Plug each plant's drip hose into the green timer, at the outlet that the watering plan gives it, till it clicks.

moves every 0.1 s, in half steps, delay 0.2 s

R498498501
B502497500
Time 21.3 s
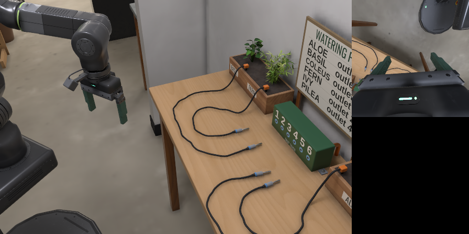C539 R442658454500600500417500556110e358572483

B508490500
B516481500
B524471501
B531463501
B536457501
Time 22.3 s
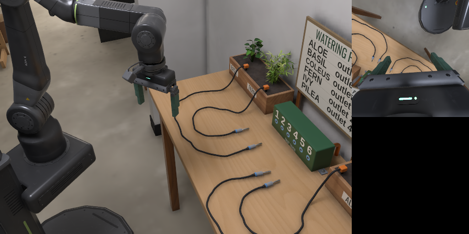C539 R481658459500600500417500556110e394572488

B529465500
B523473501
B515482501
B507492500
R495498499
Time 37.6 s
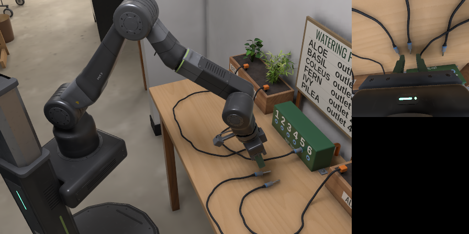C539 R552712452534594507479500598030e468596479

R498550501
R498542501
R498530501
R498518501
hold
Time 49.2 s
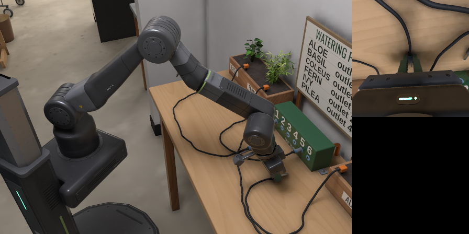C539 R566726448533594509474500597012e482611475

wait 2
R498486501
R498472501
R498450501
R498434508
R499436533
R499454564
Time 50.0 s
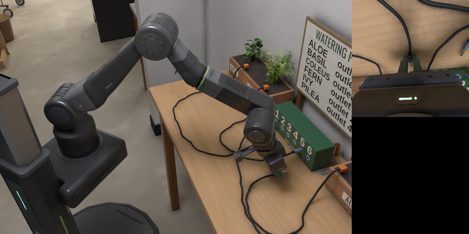C539 R566720448533594509474500597012e479608475

R499476587500498500500
R500494596500496500500
R499504599500496500500
R501508595
R510518578500498500500
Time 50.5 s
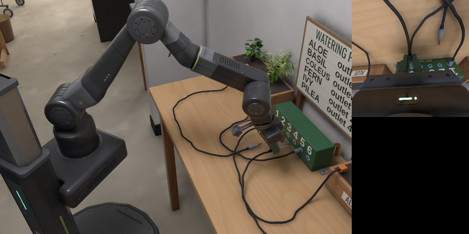C539 R566710465533594509473500596012e475601485

R517530555
R519528531
R513520513
R505510504
hold
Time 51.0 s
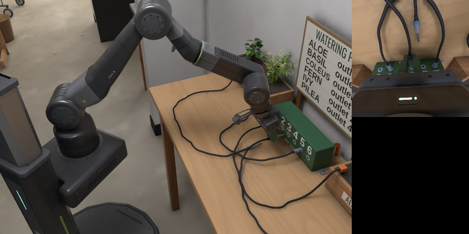C539 R570716483532594510471500596012e478604495

hold
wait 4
R497496499
hold
R497498499
hold
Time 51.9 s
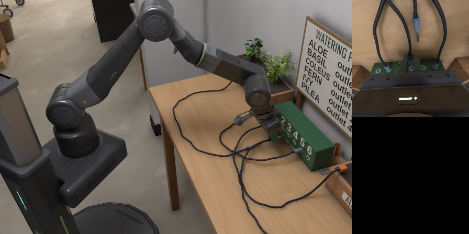C539 R571717484533594510471500596012e479605495

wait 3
R504498502
R509498504
R515498505
R518498506
R520498506
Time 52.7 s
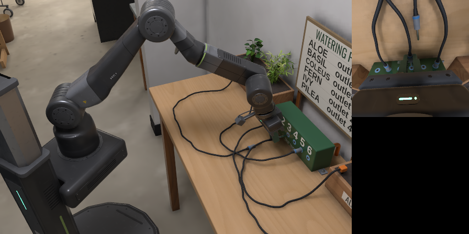C539 R572717484532594510471500596012e480606495

R523498507
R520498506
R523498507
R520498506
R523496507
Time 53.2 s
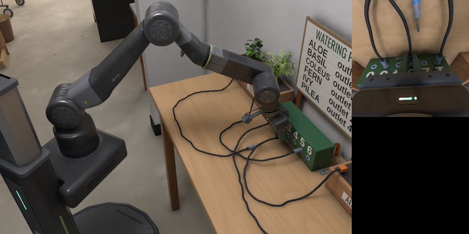C539 R578717486532594510471500596012e483610496

R526496508
R523498507
R515498505
R511498503
R505498501
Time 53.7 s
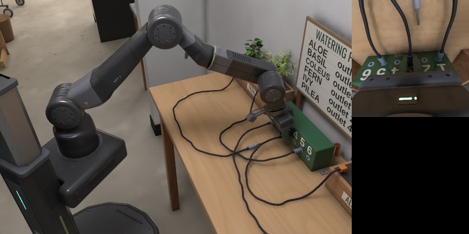C539 R581717487531595510471500596012e485613496

R498498501
R497498499
hold
hold
R497498499500500500518
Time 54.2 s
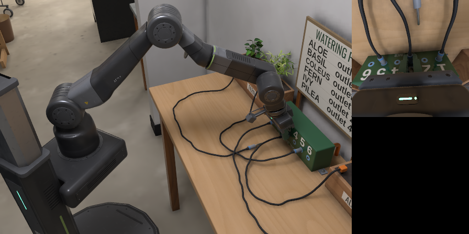C539 R581717487532594510471500596012e485612496

hold
hold
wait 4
R498496501
hold
hold
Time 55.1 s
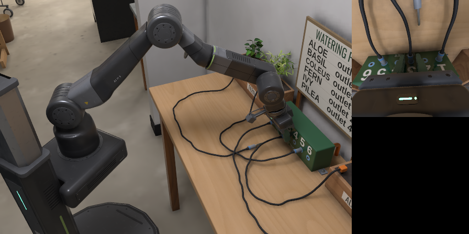C539 R581717487532594510471500596030e485612496

hold
R495486499
R492474498
R476456496
R456450494500496500500
R429468491499492498500
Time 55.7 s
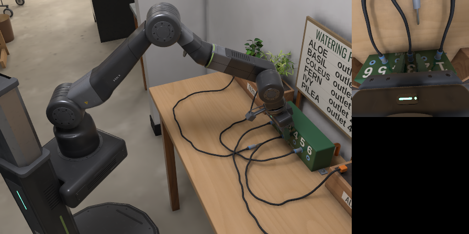C539 R580715487532594510471500596030e483610496

R409496489500490500500
R405508490500488500500
R415508491500490500500
R439506495500492500500
R463502497
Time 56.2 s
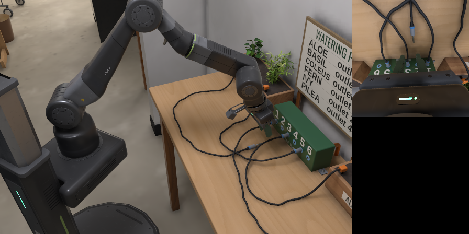C539 R561709484532594512464501593030e471597494

R483500499
R493500500
hold
hold
R497508499500500500492
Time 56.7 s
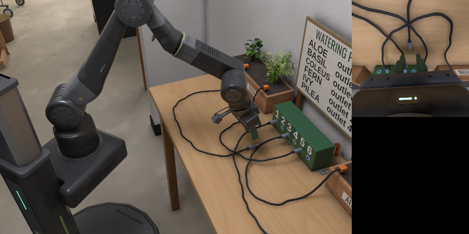C539 R552710483532594513461501592030e466593494

R497518499
R497526499
R498528501
R498528501
R497530499
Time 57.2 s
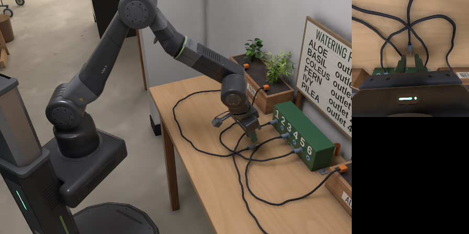C539 R552715483532594513461500592022e468595493

R497530499
R497528499
R498524501
R498520501
hold
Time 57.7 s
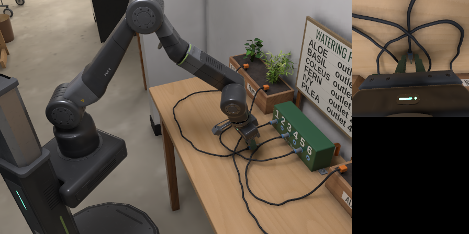C539 R552723483531594513461500592022e473599493

R497502499
hold
R497500499500500500485
hold
R498498501
hold
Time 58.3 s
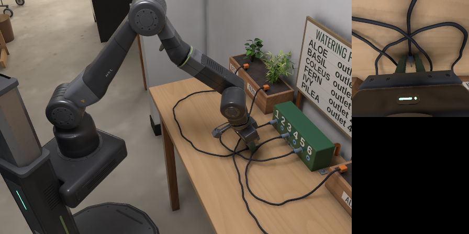C539 R552726483531594513461500592022e474600493

hold
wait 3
R497484499
R497468499
R497444499
R502426496
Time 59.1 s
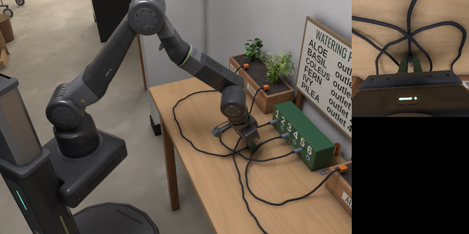C539 R552723483532594513461500592012e474599493

R515428479500502500500
R532446457500506500500
R550476435500508500500
R560500422500508500500
R565510414500508500500
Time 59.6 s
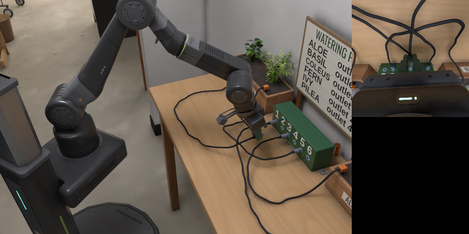C539 R557708477532594512463500593012e468594491

R564512417500508500500
R561522435499506498500
R555532455499506498500
R540530481
R523524495
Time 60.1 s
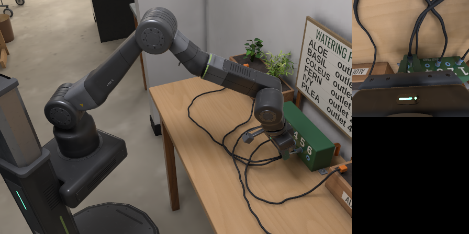C539 R575713456532594510470500595012e480608481

R508512502
hold
hold
hold
R504500502
R510500505
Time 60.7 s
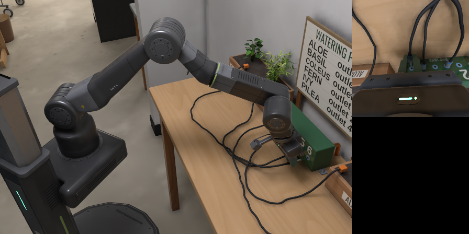C539 R579717455533594510471500596012e485615479

R513500506
R516498507
R521498508
R524498509
R521498508
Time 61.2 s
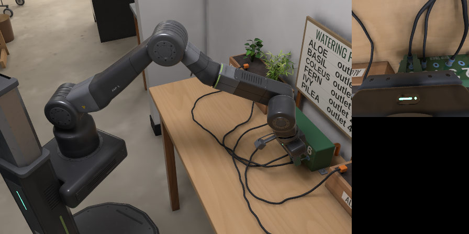C539 R583717456533594510471500596012e487617480

R521498508
R520498506
R520498506
R526498508
R528498508
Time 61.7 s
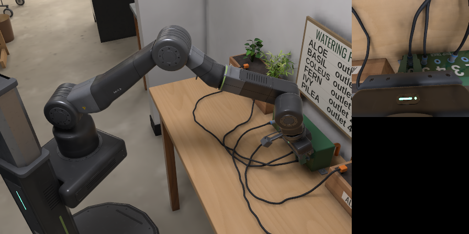C539 R587717457531595510471500596012e490622481

R520498506
R509498504
R504498502
R498498501
R496498500
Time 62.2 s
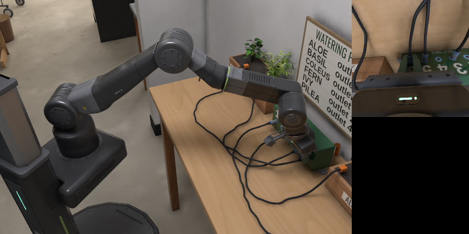C539 R589717458531595510471500596012e491624481

hold
hold
R498496501500500500518
hold
hold
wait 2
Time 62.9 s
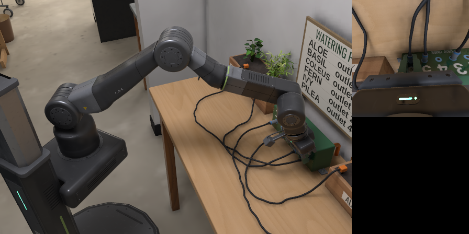C539 R589718458532594510471500596012e491623481

hold
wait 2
R495488499
R492472498
R486450497
R481434495500500500540
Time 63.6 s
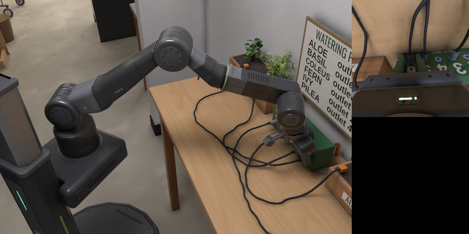C539 R589717458532594510471500596030e490622481

R469420491500500500540
R456414489500500500540
R450412486500500500540
R448414484500500500537
R451420485
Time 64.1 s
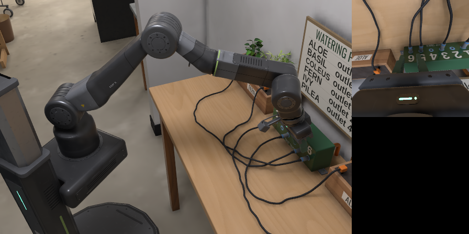C539 R583699456533594510471500596043e481610481

R456430489
R468450494
R481468495
R490486499
R496494500
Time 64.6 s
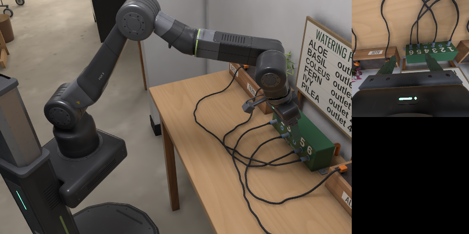C539 R571679453533594510471500596080e469596481

hold
hold
hold
hold
hold
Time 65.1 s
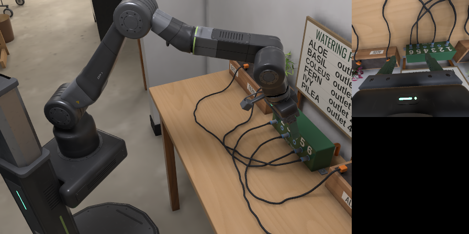C539 R570677452533594510471500596080e468595481

hold
hold
hold
hold
hold
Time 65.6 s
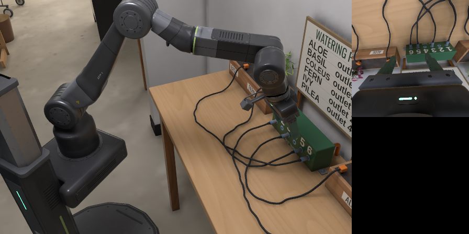C539 R570677452533594510471500596080e468595481

done
